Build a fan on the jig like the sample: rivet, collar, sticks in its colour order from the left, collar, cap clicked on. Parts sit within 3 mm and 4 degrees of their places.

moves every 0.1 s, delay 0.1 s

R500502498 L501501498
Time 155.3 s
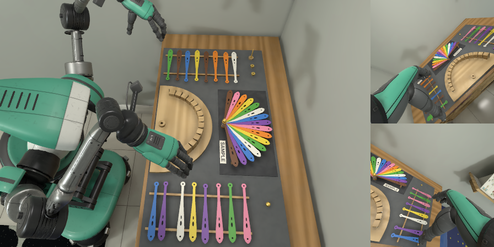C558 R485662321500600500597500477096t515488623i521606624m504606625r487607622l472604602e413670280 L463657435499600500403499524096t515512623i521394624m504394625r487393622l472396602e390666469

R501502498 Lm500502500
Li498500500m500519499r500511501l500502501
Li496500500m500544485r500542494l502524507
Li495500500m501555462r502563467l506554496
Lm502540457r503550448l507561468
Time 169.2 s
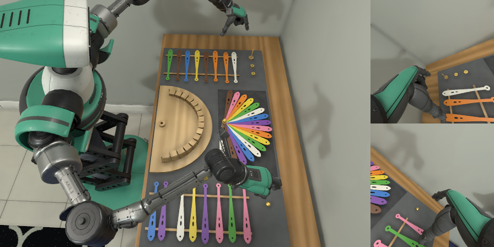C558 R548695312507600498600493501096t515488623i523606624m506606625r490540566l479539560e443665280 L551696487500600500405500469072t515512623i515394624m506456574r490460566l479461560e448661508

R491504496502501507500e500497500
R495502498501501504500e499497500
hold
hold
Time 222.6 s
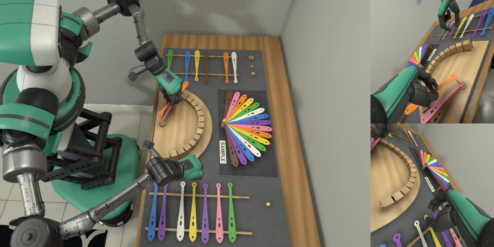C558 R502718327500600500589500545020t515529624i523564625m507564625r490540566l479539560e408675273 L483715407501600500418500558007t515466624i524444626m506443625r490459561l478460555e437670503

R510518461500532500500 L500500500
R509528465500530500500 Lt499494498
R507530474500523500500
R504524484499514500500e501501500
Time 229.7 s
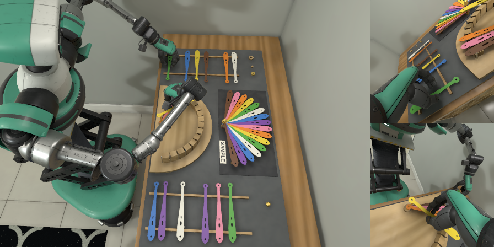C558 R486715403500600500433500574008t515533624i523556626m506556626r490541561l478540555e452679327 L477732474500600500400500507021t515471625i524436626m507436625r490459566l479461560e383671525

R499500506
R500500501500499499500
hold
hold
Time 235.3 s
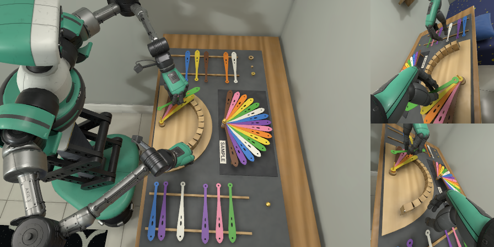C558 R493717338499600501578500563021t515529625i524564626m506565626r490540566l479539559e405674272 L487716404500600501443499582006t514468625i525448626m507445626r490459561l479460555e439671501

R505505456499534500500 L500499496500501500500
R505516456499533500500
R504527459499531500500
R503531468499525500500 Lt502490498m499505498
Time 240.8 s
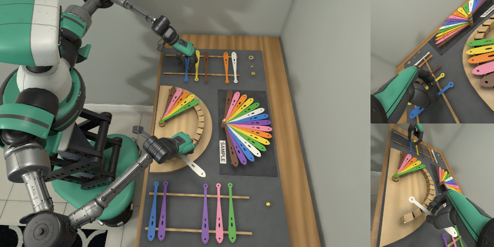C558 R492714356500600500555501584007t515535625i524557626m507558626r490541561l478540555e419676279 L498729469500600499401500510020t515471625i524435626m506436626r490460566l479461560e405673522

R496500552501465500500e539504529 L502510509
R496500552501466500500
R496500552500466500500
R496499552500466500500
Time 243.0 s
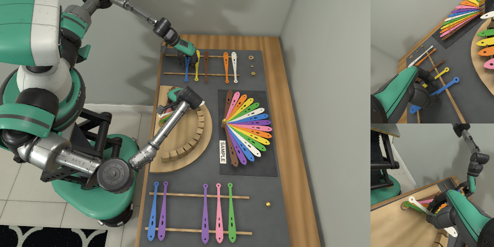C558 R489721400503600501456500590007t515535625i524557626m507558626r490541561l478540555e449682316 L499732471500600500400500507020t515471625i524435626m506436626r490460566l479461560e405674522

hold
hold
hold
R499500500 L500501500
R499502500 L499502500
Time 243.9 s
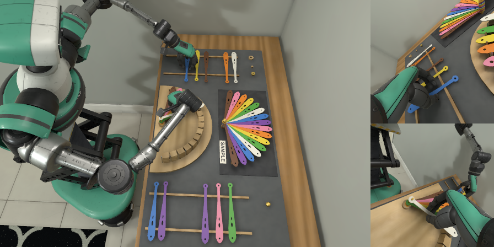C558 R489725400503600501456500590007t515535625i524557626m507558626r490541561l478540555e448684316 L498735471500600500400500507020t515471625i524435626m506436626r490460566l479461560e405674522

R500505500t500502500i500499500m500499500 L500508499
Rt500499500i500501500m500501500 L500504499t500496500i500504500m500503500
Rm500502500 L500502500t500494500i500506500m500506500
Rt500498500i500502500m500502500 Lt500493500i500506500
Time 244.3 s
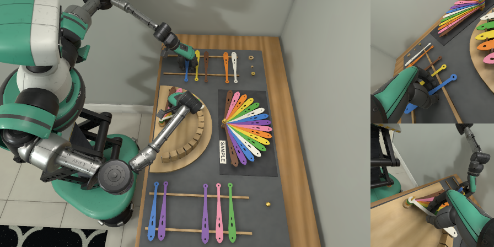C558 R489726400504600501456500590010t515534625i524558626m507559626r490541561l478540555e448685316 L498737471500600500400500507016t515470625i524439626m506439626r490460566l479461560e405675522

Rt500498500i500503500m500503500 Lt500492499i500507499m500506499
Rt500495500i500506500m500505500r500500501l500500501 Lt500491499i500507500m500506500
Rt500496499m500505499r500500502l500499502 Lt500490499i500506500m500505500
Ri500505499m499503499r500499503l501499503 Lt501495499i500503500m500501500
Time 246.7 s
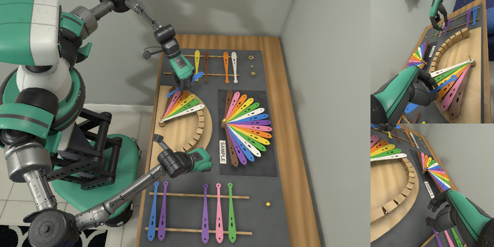C558 R510718333501600499587500549019t515530624i524564625m506564625r490540566l479539559e416675277 L492716419500600501443499582007t515467625i524445626m506444625r490459561l478460555e431671508

R516513449500534500500 L492500442499528500500e536504465
R515523452500531500500 L493500450499524500500e530504466
R511530462500525500500 L495500466499517500500
R507527474500517500500 L498499481500510500500
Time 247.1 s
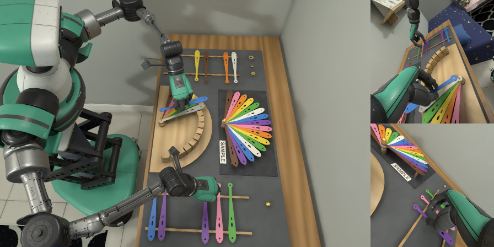C558 R516726313500600500600500508019t515530624i524564625m506564625r490540566l479539559e414676276 L489716399500600500475500597007t515467625i524445626m506444625r490459561l478460555e444672495

R503518488500509500500 L499500493500504500500
R501507496 Lt500493499m500503499
R500501500499501500500
hold
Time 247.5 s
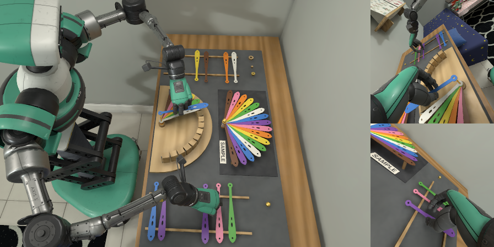C558 R516731310500600500600500500019t515530624i524564625m506564625r490540566l479539559e414678276 L489716397500600500478500598007t514467625i524445626m506443626r490459561l478460555e445673493

R500500501
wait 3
L499500500
L499502500499499501500
L499507500499498502500
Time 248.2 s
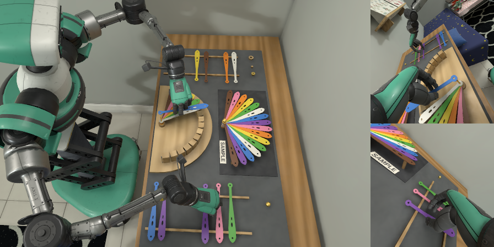C558 R516731310500600500600500500019t515530624i524564625m506564625r490540566l479539559e414678276 L489716397500600500478500597007t514466626i524445626m506443626r490459561l478460555e445673494

L499511500
L500513500500499501500
L500512500
L500510500
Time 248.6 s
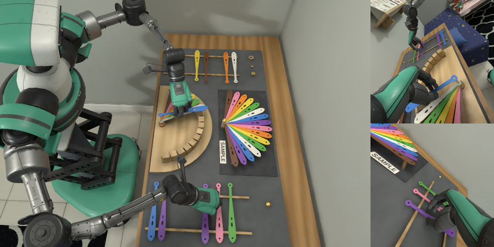C558 R516731310500600500600500500019t515530624i524564625m506564625r490540566l479539559e414678276 L489721397498600500476500597007t514466626i524445626m506443626r490459561l478460555e445675494

L499507500
hold
hold
hold
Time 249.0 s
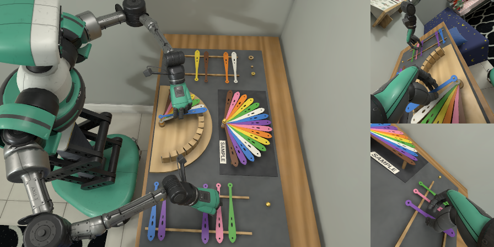C558 R516731310500600500600500500019t515530624i524564625m506564625r490540566l479539559e414678276 L489723397498600500476500597007t514466626i524445626m506443626r490459561l478460555e444676494

hold
hold
L500499500
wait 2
R500500500 L500501500
R500502500 L500503500
R500506500 L500506500
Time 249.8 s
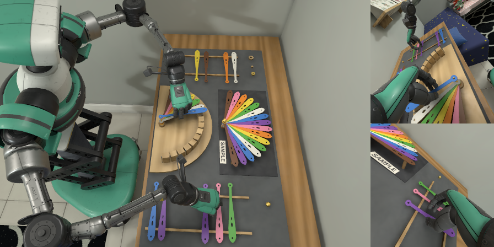C558 R517731310500600500600500500019t515530624i524564625m506564625r490540566l479539559e414678276 L489723397498600500476500597007t514466626i524445626m506443626r490459561l478460555e445676494

R499510500 L500509500500499501500
R499511500 L500509500
R500511500 L500507500t501495499
R500508500 L500504500t500498500i500501500m500501500
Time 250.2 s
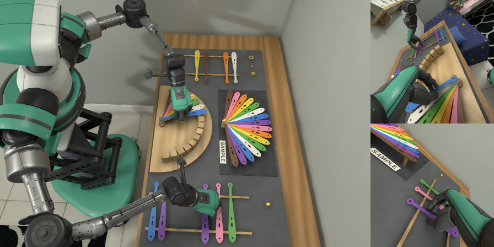C558 R516735310500600500600500500019t515530624i524564625m506564625r490540566l479539559e414679276 L489726397497600500475500597007t514467626i524445626m506443626r490459561l478460555e445678493

R500504500t500502500i500498500m500497500 Lt500501500i500499500m500499500
Rt500505500i500496500m500495500 Lt500501500i500498500m500498500
R500502500 Lt500502500i500498500m500498500
Rt500506500i500495500m500495500 Lt500502500i500497500m500497500
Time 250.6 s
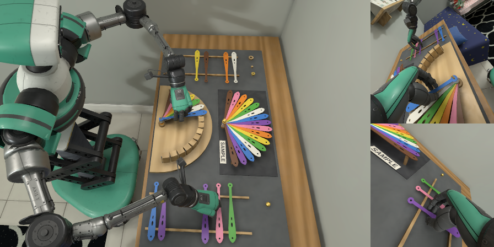C558 R516736310500600500600500500015t515531625i524561625m506560625r490540566l479539559e414679276 L489727397497600500475500597011t514468626i524443626m506441626r490459561l478460555e445678493

R500502500t500507499i500496500m500495500 Lt500504499i500494500m500495500r500500501l500500501
Rt501508499i500495500m500495500 Li500493500m500495500r500500502l500500502
Rt501508499i500495500m500495500 Lt501502499r500501503
Rt501503499i500495500m500500499 Lr500501503l500500502
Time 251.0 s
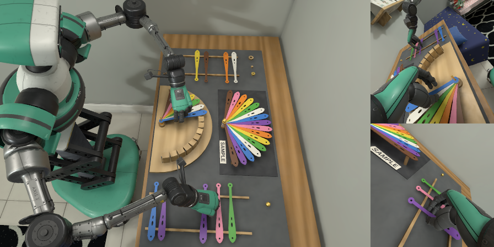C558 R516736310500600500600500500009t514532626i524556626m506555626r490540566l479539559e414679276 L489727397497600500475500597020t514472625i524436626m506436626r490459563l478460557e445678493

Rt501506499i499499500m500498499 Lt501499500
Rt501509498i499499499m500497499r500501499l500500499 Li499500500r500500502l500500501
Rr500500497l500500498 L500499500t500499500l501501502
Rt501510497i500498499l500500497 L500498500
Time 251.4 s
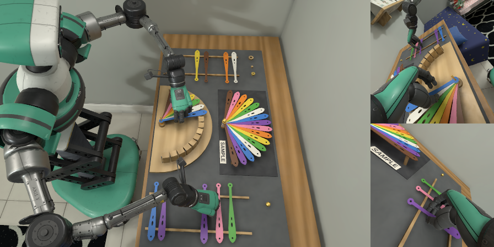C558 R516736310500600500600500500008t514532626i524555625m506555626r490540565l479539558e414679276 L489727397497600500475500597020t515471625i524436626m506436626r490460565l478460558e445678493

Rr500500497 L501496501
L504490505500498500500
Rt501509498r500501498l500501499 L509484511500495500500e496490507
R500498500 L519486523500488500500e492490512
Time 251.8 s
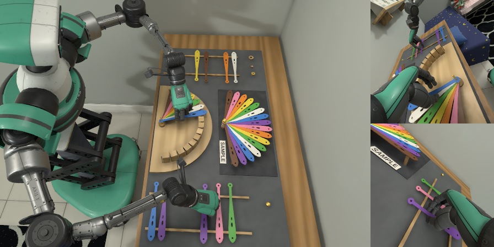C558 R516736310500600500600500500007t514532625i524555625m506555626r490540562l478539556e414679276 L490723399497600499472500596020t515471625i523436626m506436626r490460566l479461559e444676495

R500492502500499500500 L528493535500483500500e488493516
R498477510500494500500 L535498544500478499500e486496517
R494463521500488499500m500495498 L538499549500476499500e486496516
R488455537500480500500 L539499550500475499500
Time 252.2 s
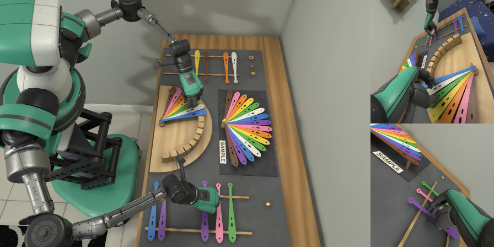C558 R516728314500600500600500508007t515533625i524555625m507556626r490541561l478540555e414677276 L503721415498600499446500584020t515471625i523436626m506436626r490460566l479461559e439674501

R484458549500472500500e506488502 L539500550500475499500
R482469558500467501500 L540500550501475499500
R482482560500466501500 L540500550501475500500
R482492561501466501500 L540499550501475500500
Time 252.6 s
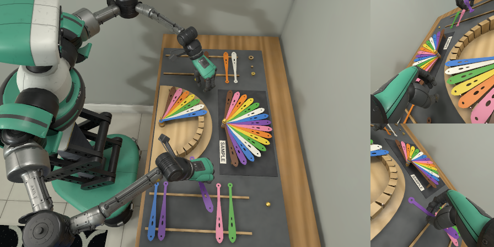C558 R509715336500600499588500548007t515533625i524555625m507556626r490541561l478540555e417674278 L520721436499600499420500560020t515471625i523436626m506436626r490460566l479461559e436673504

R481498561501466501500 L539500549501476499500e502495498
R481500561501466500500 L539501549501476499500
R481500561501466500500 L539504549501475499500
R481500561501466501500e530504526 L536515546501477499500
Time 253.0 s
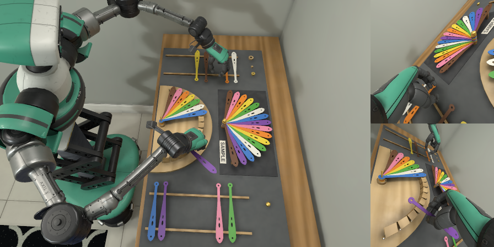C558 R501714361501600499556500583007t515533625i524555625m507555626r490541561l478540555e427676285 L536722456499600499404500529020t515471625i523436626m506436626r490460566l479461559e437672502

R482500560501466501500e532503530 L532525539501480499500
R482500559500466500500e532504535 L523526528501486500500
R483500556500468500500e530506538 L514520516501491500500
R486498546501474500500e524503534 L506509506
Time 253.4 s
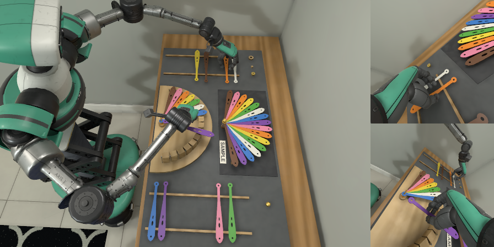C558 R494714385500600499511501599007t515533625i524555625m507555626r490541561l478540555e440678298 L546731469499600500400499508020t515471625i523436626m506436626r490460566l479461559e441675498

R489500533501481500500
R494500518501489500500
R497499508
hold
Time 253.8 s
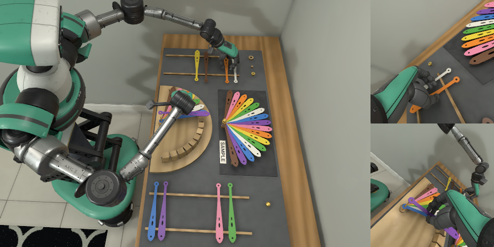C558 R491714395500600500493500600007t515533625i524555625m507555626r490541561l478540555e445679306 L546732469500600500400500507020t515471625i523436626m506436626r490460566l479461559e442676498

hold
hold
R500501500500499500500
R500503500
R499506500500498501500
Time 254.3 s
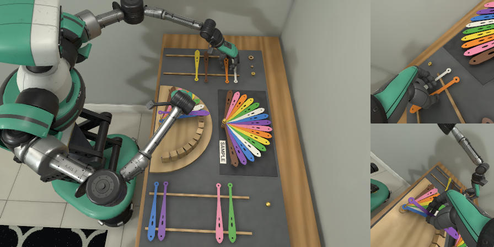C558 R491715395500600500492500600007t515533625i524555625m507555626r490541561l478540555e445679306 L546732469500600500400500507020t515471625i523436626m506436626r490460566l479461559e442676498

R499510499500497501500
R499512499
R500513500
R500510500
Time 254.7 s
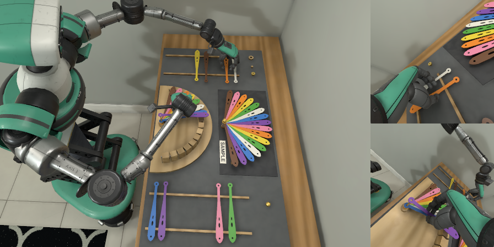C558 R491720395499600500489500599007t515533625i524555625m507555626r490541561l478540555e445681307 L546732469500600500400500507020t515471625i523436626m506436626r490460566l479461559e442676498

R500507500
hold
hold
hold
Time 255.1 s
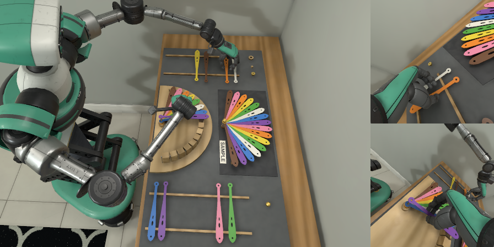C558 R491721395499600500489500599007t515533625i524555625m507555626r490541561l478540555e444682307 L546732469500600500400500507020t515471625i523436626m506436626r490460566l479461559e442676498

hold
R499501500
R499502500
R500506500
R500508500
R500508500
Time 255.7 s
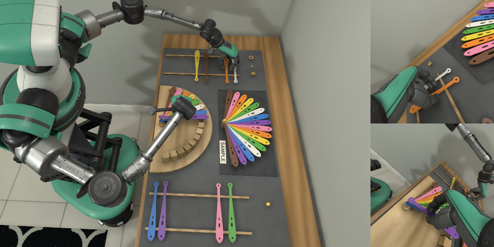C558 R491723395499600500489500599007t515533625i524555625m507556626r490541561l478540555e444683307 L546732469500600500400500507020t515471625i523436626m506436626r490460566l479461559e442676498

R500505500500499499500t500505499i499499500m499496498
R500503500t500502500i500499500m500499500
Rt500499500i500501500m500501500
Rt500499500m500502500
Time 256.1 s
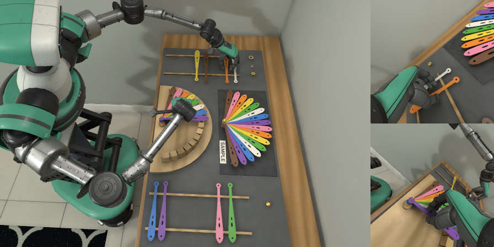C558 R491725395500600500488500599008t515532626i524556626m507555626r490541561l478540555e444684307 L546732469500600500400500507020t515471625i523436626m506436626r490460566l479461559e442676498

Rt500499500i500502500m500503500
Rt500498500i500503500m500503500
Rt500495499i500506500m500508500r500500501l500500501
Rt500496499i500507500m500510499r500500502l500500502
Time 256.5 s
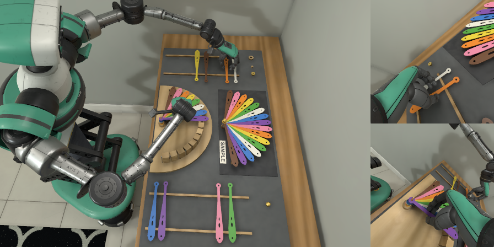C558 R491725395500600500488500599013t515530626i524558626m507558626r490541561l478540555e444684307 L546732469500600500400500507020t515471625i523436626m506436626r490460566l479461559e442676498

Rt500499499m500509499r500499503l501499503
Rm500502500r500499503
Rm500498500r500500502
Rt500501500r500500502l500500501
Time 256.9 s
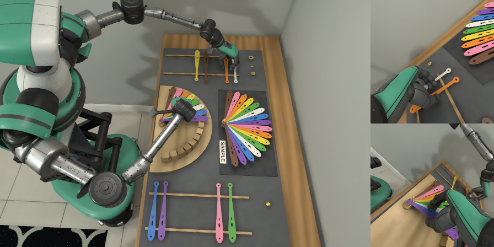C558 R491725395500600500488500599023t515528624i524565626m507567625r490540564l479539558e444684307 L546732469500600500400500507020t515471625i523436626m506436626r490460566l479461559e442676498

R499499500l500500501
R500496500
R501492498500501500500
R503486492500505500500
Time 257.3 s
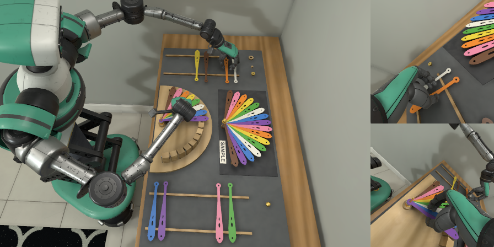C558 R491724395500600500489500599021t515529624i524565626m507565625r490540566l479539559e444683307 L546732469500600500400500507020t515471625i523436626m506436626r490460566l479461559e442676498

R507482483500510500500e494488486
R514485468500518500500
R520492455500526500500
R523498446499531500500
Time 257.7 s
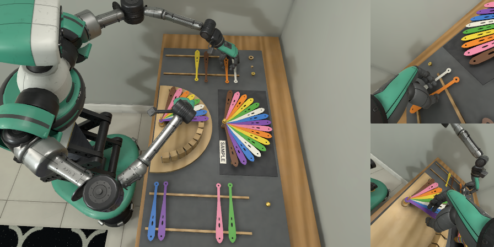C558 R495719386500600500507500600021t515529624i524565626m507565625r490540566l479539559e439680298 L546732469500600500400500507020t515471625i523436626m506436626r490460566l479461559e442676498

R525499444499533500500
R526500443500533500500e475492473
R526500443500533500500
R526499442500534499500
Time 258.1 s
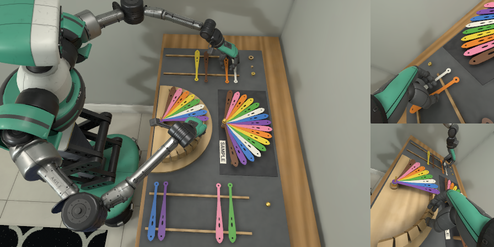C558 R505718362500600500551500586021t515529624i524565626m507565625r490540566l479539559e429677287 L546732469500600500400500507020t515471625i523436626m506436626r490460566l479461559e442675498

R526500442499534499500
R526500442499533500500
R526500443499533500500
R526504443499534500500e494494495
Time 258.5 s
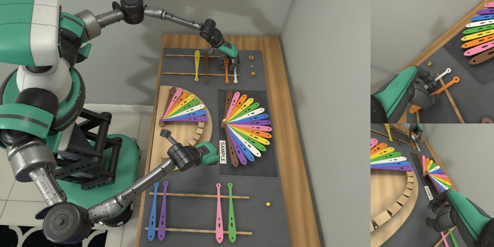C558 R516718339500600500585500553021t515529624i524565626m507565625r490540566l479539559e423676282 L546732469500600500400500507020t515471625i523436626m506436626r490460566l479461559e442675498

R525510444499533499500
R523521449499530499500
R519530457499525500500
R513527472499516500500
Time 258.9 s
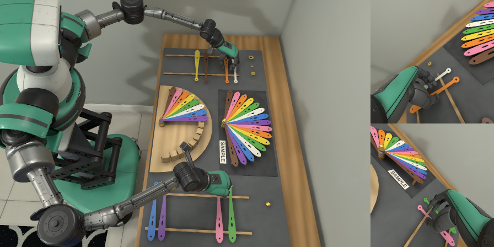C558 R526724317500600500599500512021t515529624i524565626m507565625r490540566l479539559e423677281 L546732469500600500400500507020t515471625i523436626m506436626r490460566l479461559e442676498

R507517485499509500500
R502507496
R500503500
hold
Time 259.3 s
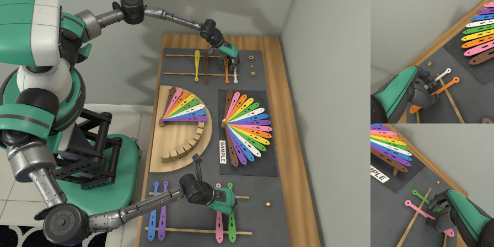C558 R528730311500600500600500500021t515529624i524565626m507565625r490540566l479539559e424678282 L546732469500600500400500507020t515471625i523436626m506436626r490460566l479461559e442676498

hold
hold
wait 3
R500500500
R500502500
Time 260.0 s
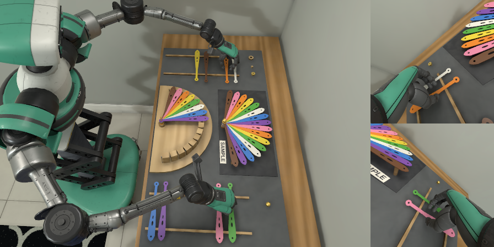C558 R528731311500600499600500500021t515529624i524565626m507565625r490540566l479539559e424678282 L546732469500600500400500507020t515471625i523436626m506436626r490460566l479461559e442676498

R500506500
R499509500
R499511500
R500511500
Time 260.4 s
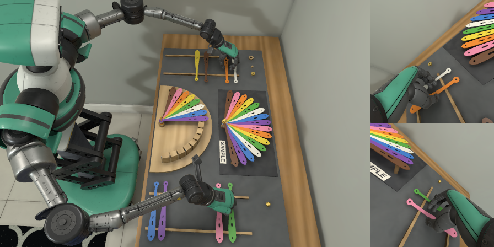C558 R528734311500600499600500500021t515529624i524565626m507565625r490540566l479539559e424679282 L546732469500600500400500507020t515471625i523436626m506436626r490460566l479461559e442676498

R500508500
R500504500t500503500i499496500m500497500
Rt500505500i500494500m500495500
Rt500505500i500494500m500495500
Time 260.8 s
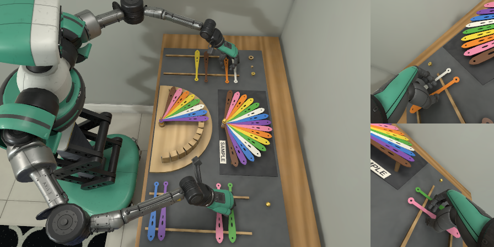C558 R529736311500600499600500500016t515531624i524563626m507562625r490540566l479539559e424680283 L546732469500600500400500507020t515471625i523436626m506436626r490460566l479461559e442676498

R499502500t500505500i500492499m500495500
Rt500505500i499492499m500495500
R499502500500500500500t500505500i499492499m500495500
Rt500500499i499492499m500500499
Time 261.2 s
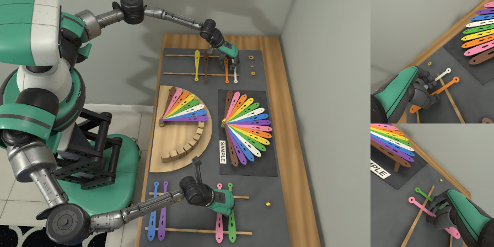C558 R529736311501600500600499500008t515535625i524558626m507558626r490540566l479539559e424680283 L546732469500600500400500507020t515471625i523436626m506436626r490460566l479461559e442676498

Rt501506498i499496498m499498498
Rt501507498r500500498l500500498
Rm500497499r500500497
Ri499497499l500500497
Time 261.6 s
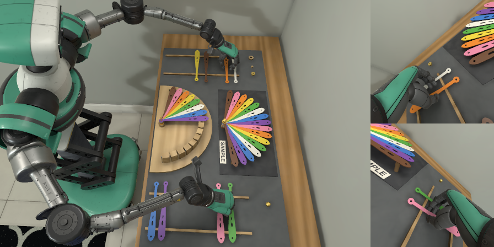C558 R529736311501600500600499500007t515535625i524557626m506558625r491540564l479539558e424680283 L546732469500600500400500507020t515471625i523436626m506436626r490460566l479461559e442676498

Rr500500497
R499501499
R499498499m499496499r499501498l500501499
R499491500
R498477503500499500500
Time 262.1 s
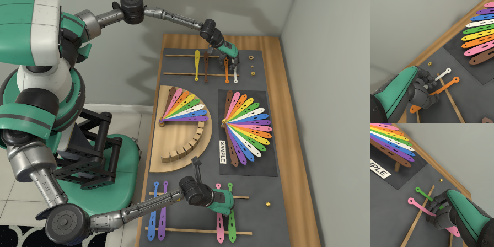C558 R528735311500600499600500500007t515535625i524557626m506558626r490541561l478540555e424680282 L546732469500600500400500507020t515471625i523436626m506436626r490460566l479461559e442676498

R496463508500496500500
R490456521500489500500e496484496
R484457535500482500500
R478469547500476501500
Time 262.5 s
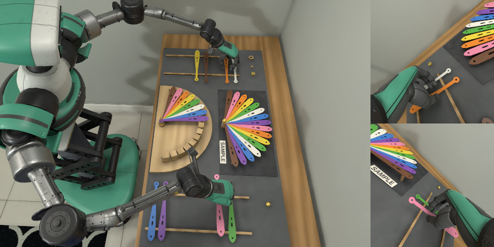C558 R525719319501600499599499514007t515535625i524557626m506558626r490541561l478540555e423674281 L546732469500600500400500507020t515471625i523436626m506436626r490460566l479461559e442675498

R474481554500472501500
R473492557501470501500
R473497558501469501500
R473501558501469501500e511501508
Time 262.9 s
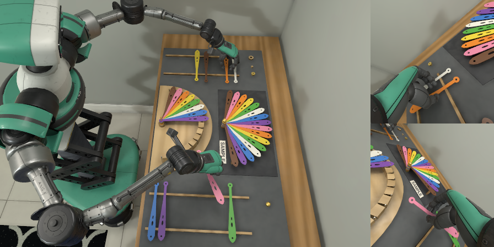C558 R514714341500600499586500552007t515535625i524557626m506558626r490541561l478540555e424675282 L546732469500600500400500507020t515471625i523436626m506436626r490460566l479461559e442676498

R472500559501469500500
R472500558501470500500
R472500558501470501500t499506498
R473500558500470501500
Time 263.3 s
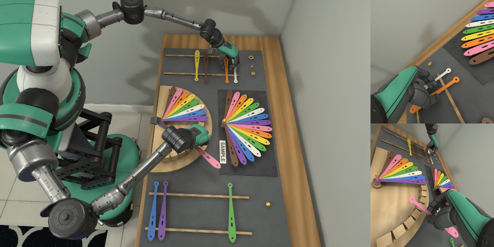C558 R503714365500600500556500583007t515535625i524557626m506558626r490541561l478540555e430676287 L546732469500600500400500507020t515471625i523436626m506436626r490460566l479461559e442676498

R474500557500470500500e524503525
R475500553500472500500e523502526
R478500546501476501500e521503526
R485500532501483501500
